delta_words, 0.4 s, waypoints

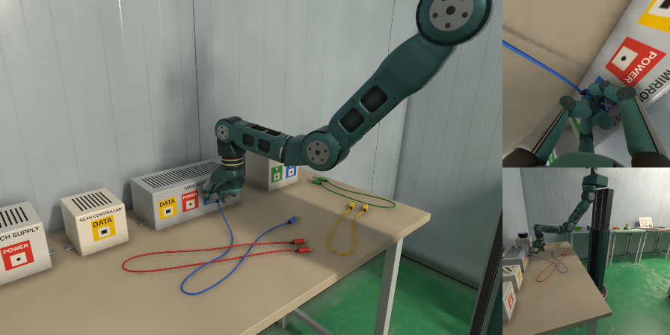R -103 452 981, -38 81 45, -52 -58 62, 20, tips 0 29 106, 11 7 149, -12 7 149. Base. Camera 1324, 0 33 94, 100 0 0

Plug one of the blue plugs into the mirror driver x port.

R left 4 away 4 tipaway 0 close 15t500500499i482489488m519489487 B500500500
